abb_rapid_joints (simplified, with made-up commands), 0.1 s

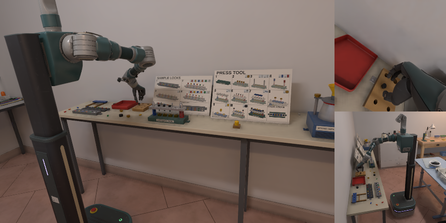R joints 78 21 -108 79 -138 54 -97, 643 -10 73, 0 0 -100, 100 -1 0, 36, tips 15 21 124, 23 72 125, 6 72 125, -10 40 66, -22 39 59. Torso joints 773. Base. Camera -623 -864 457, 85 42 -31, 42 -91 -8
MoveAbsJ [78.2,20.7,-108.2,78.7,-138.4,54.5,-97.0], v10, fine, tool0;
g_MoveTo 36.0;
Set_thumb [15.2,21.0,124.2];
Set_index [23.4,72.1,125.0];
Set_middle [5.8,71.9,125.0];
Set_ring [-9.8,40.0,65.8];
Set_little [-21.6,38.9,59.3];
Set_torso [773.0];
Set_base [0.0,0.0,0.0];

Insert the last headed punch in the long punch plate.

MoveAbsJ [77.7,20.4,-108.4,78.0,-138.7,54.2,-97.0], v30, fine, tool0;
g_MoveTo 33.3;
Set_thumb [15.2,24.0,124.2];
Set_index [23.4,70.1,125.0];
Set_middle [5.8,69.4,125.0];
Set_ring [-9.9,39.9,65.7];
Set_little [-21.5,38.9,59.5];
